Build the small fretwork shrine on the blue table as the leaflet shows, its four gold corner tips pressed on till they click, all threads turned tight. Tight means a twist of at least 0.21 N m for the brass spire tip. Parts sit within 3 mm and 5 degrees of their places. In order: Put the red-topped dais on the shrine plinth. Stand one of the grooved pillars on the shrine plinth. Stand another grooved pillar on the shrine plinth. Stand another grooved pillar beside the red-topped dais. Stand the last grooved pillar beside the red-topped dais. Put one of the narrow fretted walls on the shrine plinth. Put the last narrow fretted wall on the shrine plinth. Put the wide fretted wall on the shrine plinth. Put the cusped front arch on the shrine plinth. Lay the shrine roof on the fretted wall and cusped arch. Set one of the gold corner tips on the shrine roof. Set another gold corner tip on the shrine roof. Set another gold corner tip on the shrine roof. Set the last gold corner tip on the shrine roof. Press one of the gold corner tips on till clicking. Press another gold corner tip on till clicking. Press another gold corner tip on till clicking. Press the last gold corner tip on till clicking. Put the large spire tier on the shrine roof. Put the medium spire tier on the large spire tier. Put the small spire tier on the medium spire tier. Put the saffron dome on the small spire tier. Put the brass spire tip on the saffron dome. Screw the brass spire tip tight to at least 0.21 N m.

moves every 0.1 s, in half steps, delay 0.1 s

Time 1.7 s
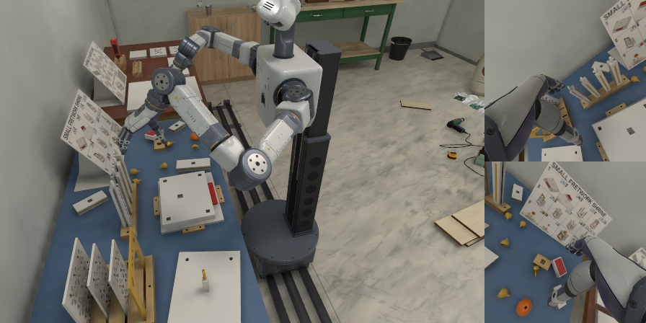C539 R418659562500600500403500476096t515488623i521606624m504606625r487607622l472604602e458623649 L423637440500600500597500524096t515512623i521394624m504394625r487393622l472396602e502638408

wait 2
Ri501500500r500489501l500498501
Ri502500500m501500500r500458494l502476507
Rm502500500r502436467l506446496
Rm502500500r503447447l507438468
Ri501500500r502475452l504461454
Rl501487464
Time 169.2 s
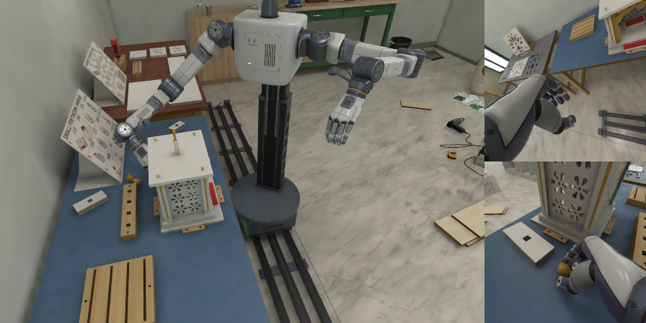C539 R409720514546584527550500413012t515527624i516565625m506544569r490540561l479540555e412664589 L573643456500600500567500574032t515477624i521430626m504430625r487430621l473427609e650611526

hold
Rm500500497r500501497l500500498
hold
R500494500t503520494i503480494m500500497l500501499
R500482500t503526491i504475490m500501498r499501499
R500456500497502505500t503527491i504475490l500501499
R501424502493504512500t503528490i504474490m500501499r499502499l500501499
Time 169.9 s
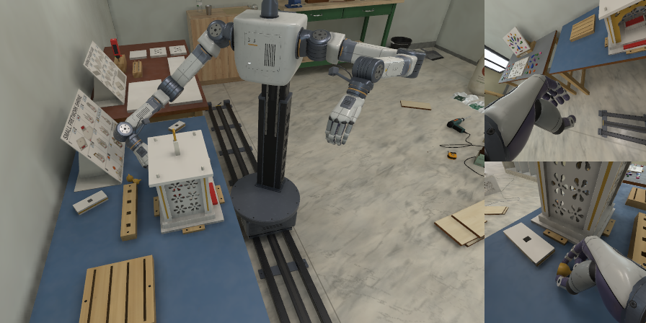C539 R409719514546585527550500413012t515527624i515565625m507544564r490541557l479541552e412664589 L573643456500600500567500574032t515477624i521430626m504430625r487430621l473427609e650611526

R503398503489506518500
R505386503488506522500
R505384503488508522500
R504386501490508522500
R502386501490508522500
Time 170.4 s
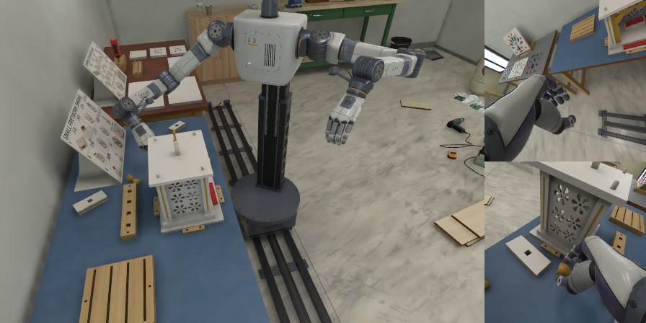C539 R409695514533593517545500411012t515527624i515565625m507545563r490543556l478542551e406660603 L573643456500600500567500574032t515477624i521430626m504430625r487430621l473427609e650611526

R504386501490508522500
R506386498489508524500
R506388492489508526500
R509388483490508528500
R512394471490508528500
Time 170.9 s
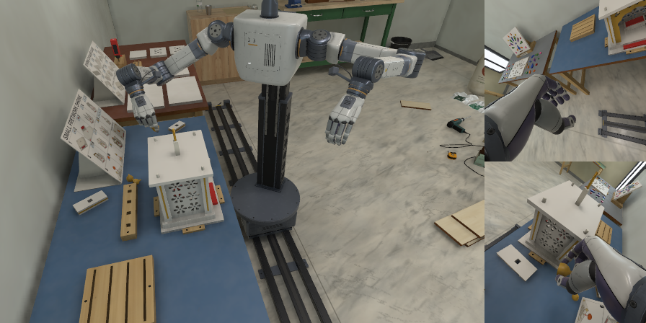C539 R410666513513599506539500408012t515528624i515565625m507545563r490543556l478542551e399651606 L573643456500600500567500574032t515477624i521430626m504430625r487430621l473427609e650611526

R518400455488508531500
R521410439488510535500
R524424426488510537500
R527438415489510534500
R529454403491510534500
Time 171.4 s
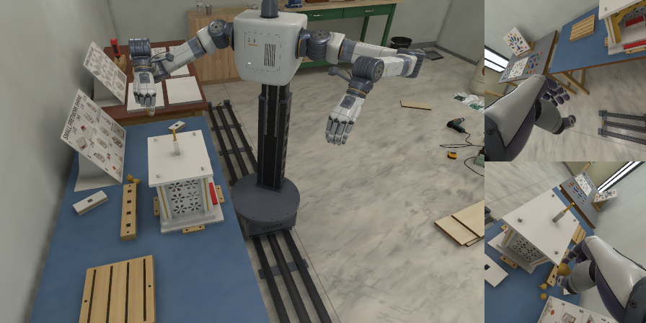C539 R413642501485599496531501405012t515528624i515565625m507545563r490543556l478542551e398641590 L573643456500600500567500574032t515477624i521430626m504430625r487430621l473427609e650611526

R532468397491510534500
R533480394491510532500
R532492392493508531500
R532500390492508530500
R531504388494508529500
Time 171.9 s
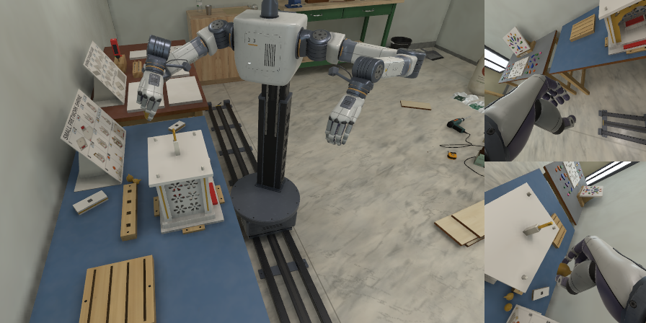C539 R420634475458590492522502402012t515528624i515565625m507545563r490543556l478542551e407634565 L573643456500600500567500574032t515477624i521430626m504430625r487430621l473427609e650611526

R532506390494508529500
R532510390495506531500
R530524393495506531500
R528544400495508533500
R524570413495508533500
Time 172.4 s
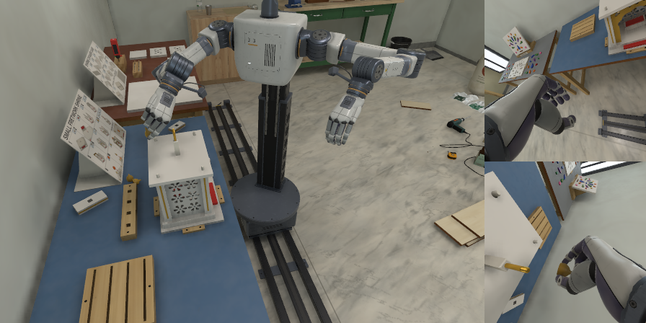C539 R427635448436576492515502401012t515528624i515565625m507545563r490543556l478542551e424627545 L573643456500600500567500574032t515477624i521430626m504430625r487430621l473427609e650611526

R520594435495508533500
R513598459495506526500
R507584481498504520500
R500558494499502511500
R500530500
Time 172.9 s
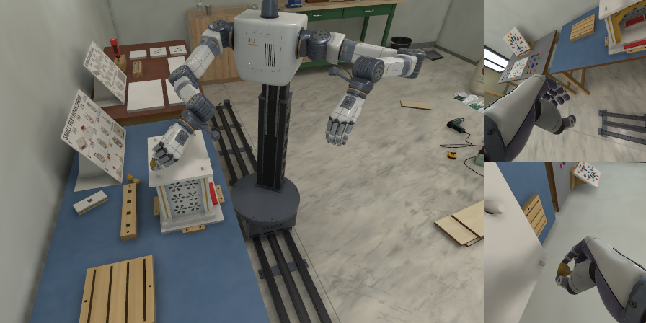C539 R431653433419558495507501400012t515528624i515565625m507545563r490543556l478542551e441631537 L573643455500600500567500574032t515477624i521430626m504430625r487430621l473427609e650611526

R500510500
hold
hold
hold
hold
R501504502499500502500
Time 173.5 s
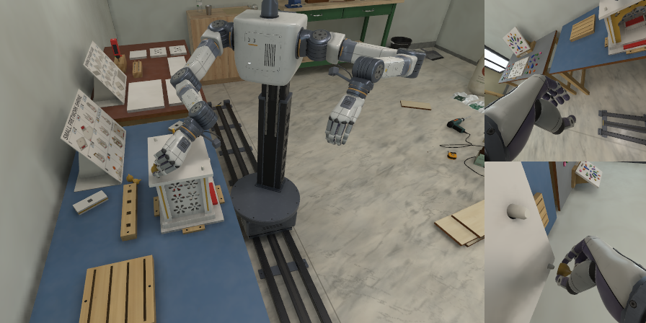C539 R431657433418556495507502400012t515528624i515565625m507545563r490543556l478542551e442633537 L573643456500600500567500574032t515477624i521430626m504430625r487430621l473427609e650611526

R501510502
R501514502499500502500
R498516501
R498516501
R500516500e500500500
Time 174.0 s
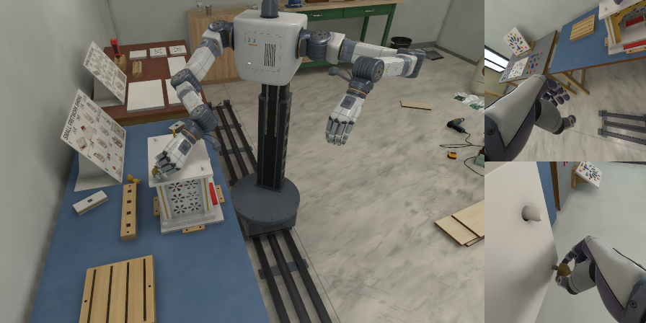C539 R431660433417555494507501400012t515528624i515565625m507545563r490543556l478542551e442635538 L573643456500600500567500574032t515477624i521430626m504430625r487430621l473427609e650611526

R500516500
R500514500
hold
hold
hold
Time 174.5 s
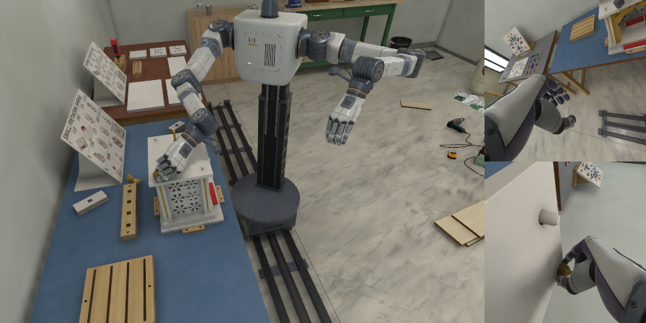C539 R431663433417555494507501400012t515528624i515565625m507545563r490543556l478542551e442635538 L573643456500600500567500574032t515477624i521430626m504430625r487430621l473427609e650611526

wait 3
R498504501
hold
hold
Rt503521493i503480493
Rt501507498i501493498
Rt500499500i500501500
Rt500497500i500503500
Rt500495500i500505500
R499500498t501490500i501510500m500499505r500498504l500498504
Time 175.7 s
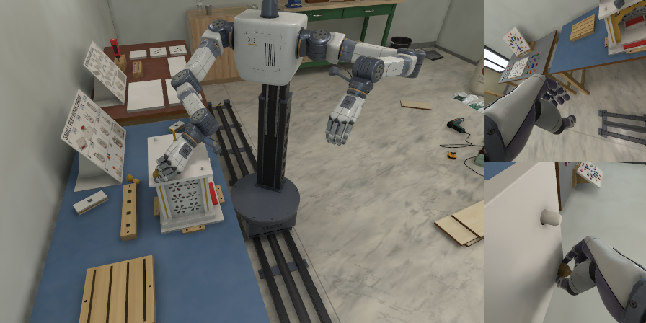C539 R431663433417555495507501400016t514525624i515567625m507545563r490543556l478542551e442635538 L573643456500600500567500574032t515477624i521430626m504430625r487430621l473427609e650611526

Rt501492500i501511500m500498507r500499504l500499503
Rt501496500i501511500m500499508r500498507l501498506
R500500500i500507500m500500506l501499504
Ri499500500m500500504r500500504l500500503
Ri499496500m500500503r500500502l500500502
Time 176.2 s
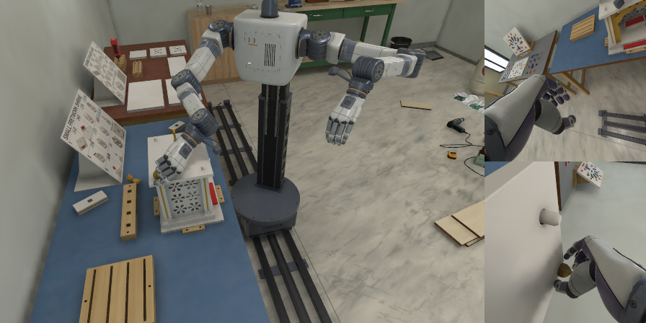C539 R431663433417555495507501400029t515518624i516581625m507543572r490540563l479539557e442635538 L573643456500600500567500574032t515477624i521430626m504430625r487430621l473427609e650611526

Rr500500502
R502498499
R508490500r500500502l501500501
R515476502
R521452502499496498500
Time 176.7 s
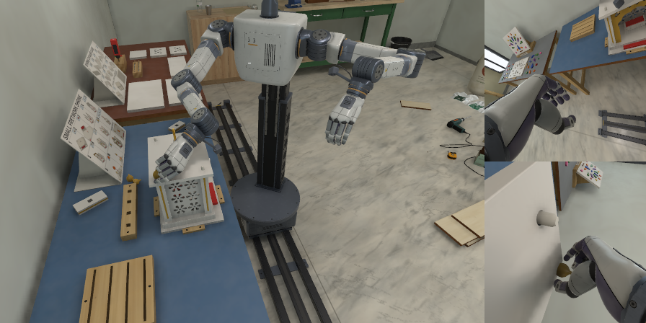C539 R432662433417555495507501400027t515518624i515576625m507543574r490541566l478539559e442635538 L573643456500600500567500574032t515477624i521430626m504430625r487430621l473427609e650611526

R523430506499490498500t500498500i500502500
R514406511501482496500
R505394517502474493500
R500390529502468491500e433464526
R502396541502464491500e428464532
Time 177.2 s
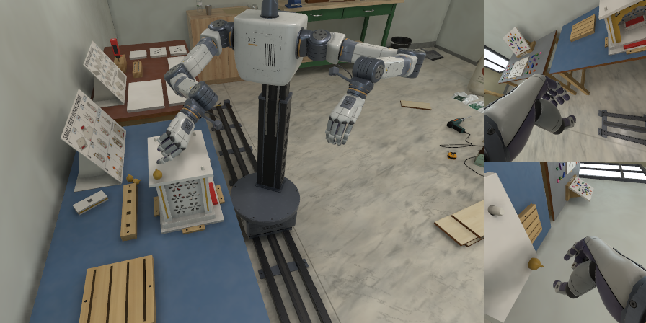C539 R436641435421558483522500402030t515516624i515578625m507543574r490541566l479539559e436630539 L573643456500600500567500574032t515477624i521430626m504430625r487430621l473427609e650611526

R502414556503462491500e427478543
R506434569505462490500
R508460583505462490500
R511480593505460490500
R512506601506462492500
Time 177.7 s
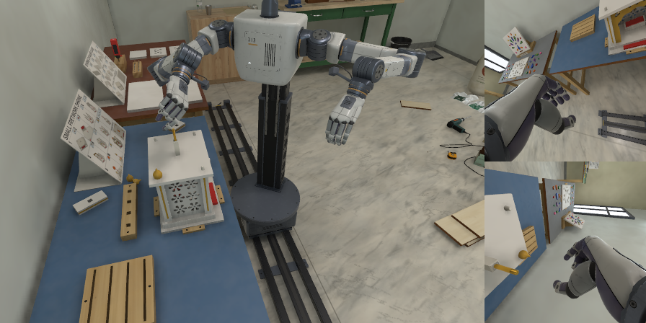C539 R438624451435565460552500415030t515516624i515578625m507543574r490541566l479539559e418626550 L573643456500600500567500574032t515477624i521430626m504430625r487430621l473427609e650611526

R511520607508462491500
R512538609508466493500
R513546607508468493500
R513556605507470494500
R512560601507472494500
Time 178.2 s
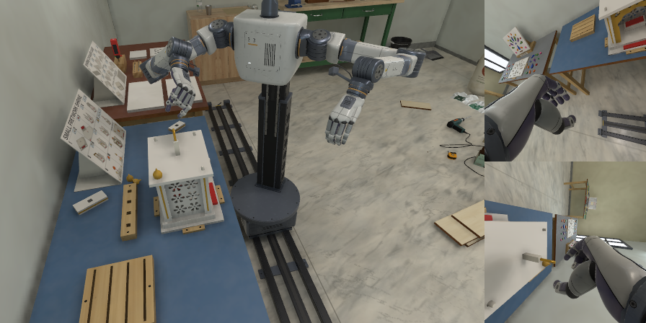C539 R442631477453570446576501435030t515516624i515578625m507543574r490541566l479539559e402633572 L573643456500600500567500574032t515477624i521430626m504430625r487430621l473427609e650611526

R511564599508472493500
R508566598508472493500
R506568596509472495500
R503572593507472496500
R502574589507472496500
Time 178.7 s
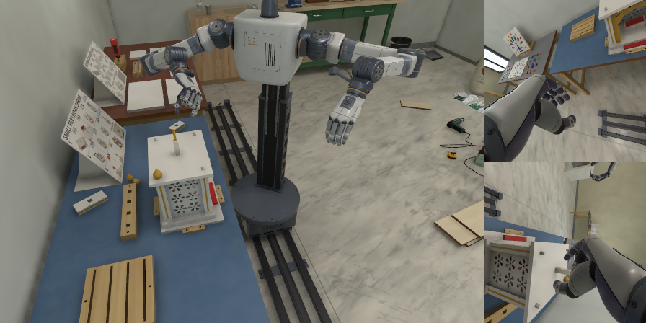C539 R445646502470574440590501456030t515516624i515578625m507543574r490541566l479539559e394637599 L573643456500600500567500574032t515477624i521430626m504430625r487430621l473427609e650611526

R500578590509472495500
R497578589510472497500
R496580585508472498500
R493584581508472498500
R492586578508474498500
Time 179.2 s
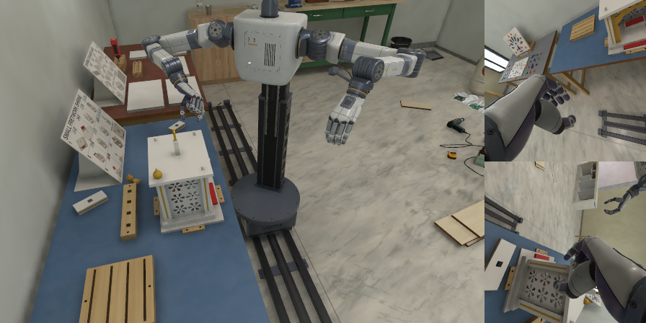C539 R445666524487579440598500479030t515516624i515578625m507543574r490541566l479539559e391627627 L573643456500600500567500574032t515477624i521430626m504430625r487430621l473427609e650611526

R489586574508474498500
R488590572508472500500
R485592569508472500500
R485592567506472500500
R482592564506474500500
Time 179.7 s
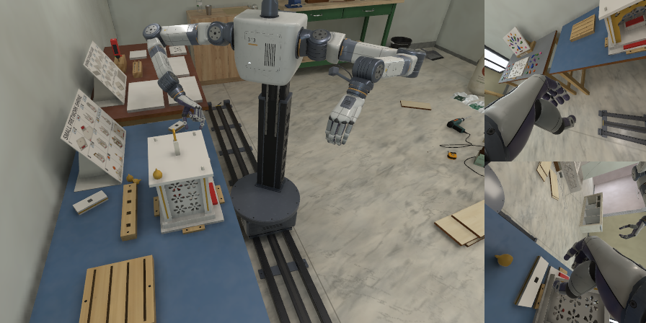C539 R443689543501582443600500502030t515516624i515578625m507543574r490541566l479539559e392618638 L573643456500600500567500574032t515477624i521430626m504430625r487430621l473427609e650611526

R481592560506474500500
R483578547504480501500
R489556534504484501500
R493530519
hold
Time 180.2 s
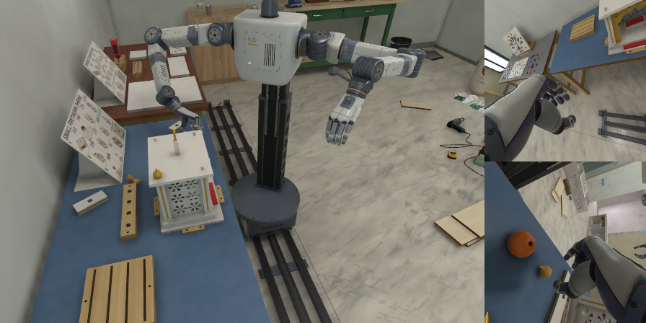C539 R439707555511585448598499520030t515516624i515578625m507543574r490541566l479539559e393622639 L573643456500600500567500574032t515477624i521430626m504430625r487430621l473427609e650611526

hold
hold
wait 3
R500498500
hold
hold
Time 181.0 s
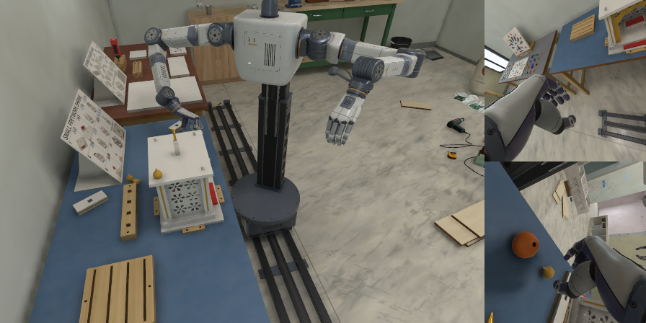C539 R439708555511585448598500520030t515516624i515578625m507543574r490541566l479539559e393622639 L573643456500600500567500574032t515477624i521430626m504430625r487430621l473427609e650611526

hold
R501514496500498500500t500503500i500498500
R502530491500496500500t500507500i501493500m500500498r500500498l500500499
R502548485500496500500t500502500i500498500m499500500r500499500l500499500e502544480
R502554480500496500500t500507499i501493499m500500498r500500498l500500499
